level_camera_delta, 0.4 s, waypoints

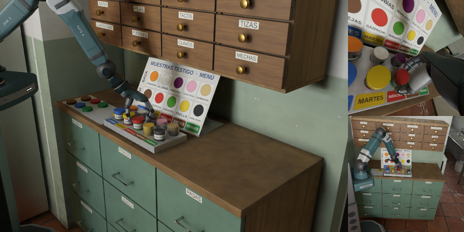R -144 576 1385, -1 100 -2, 99 1 12, 55, tips 15 11 124, 21 81 125, 4 81 125. Base. Camera 1500, 0 38 92, 100 0 0

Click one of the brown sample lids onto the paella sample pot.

R471466539500492500502t500500500i500501500m500502500 B500500500
